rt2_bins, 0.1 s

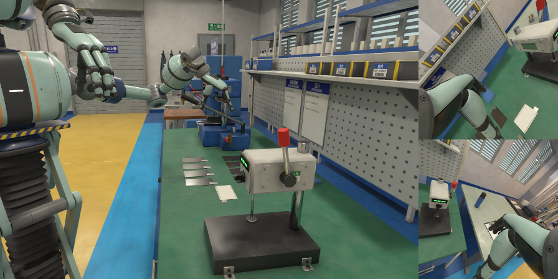R 453 34 485, 0 0 -100, 100 0 0, 96, tips 15 -12 123, 21 106 124, 4 106 125, -13 107 122. L 397 573 374, -10 13 -99, -89 -46 3, 72, tips 15 12 123, 15 -106 124, 6 -44 74, -10 -40 66. Camera 979 -275 538, -57 78 -27, 81 59 1

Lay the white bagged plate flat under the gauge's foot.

0 128 128 128 128 128 128 0 128 128 128 128 128 128 128 128 128 128 128 128 131 132 116 135 128 135 65 128 128 128 128 128 128 128 128 128 128 128 128
